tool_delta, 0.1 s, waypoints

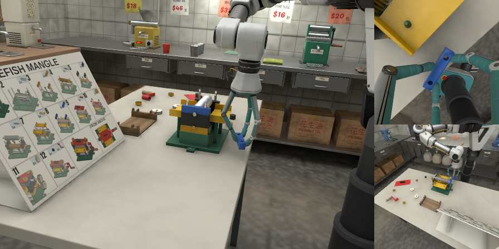R 178 360 918, 0 100 5, 100 0 -1, 40, tips 0 -9 200, 31 16 199, -31 16 200. Base. Camera 413, 2 34 94, 100 -6 0

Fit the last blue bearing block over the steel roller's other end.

R528489438499499533485t500522491i495483497m502485498 B500500500
